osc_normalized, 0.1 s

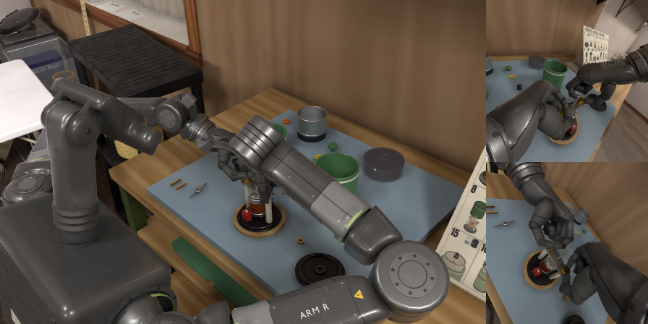R 438 -34 108, 0 0 -100, 88 48 0, 4, tips 17 34 106, 18 61 109, 6 45 70, -10 41 62, -22 41 56. L 433 21 114, -34 -75 -58, -91 42 -1, 0, tips 20 -41 104, 19 -53 105, 7 -43 69, -10 -41 61, -22 -40 56. Base. Camera -84 -587 745, 52 62 -59, 74 -67 -6

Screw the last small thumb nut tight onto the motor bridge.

[0.000, 0.000, 0.000, 0.000, 0.000, 0.000, 0.83, 0.004, -0.008, 0.000, -0.002, 0.018, 0.000, 0.000, 0.000, 0.000, 0.000, 0.000, 0.000, 0.000, 0.000, 0.000, 0.000, 0.000, 0.000, 0.000, 0.000, 0.000, 0.99, 0.000, 0.000, 0.000, 0.000, 0.000, 0.000, 0.000, 0.000, 0.000, 0.000, 0.000, 0.000, 0.000, 0.000, 0.000, 0.000, 0.000, 0.000]
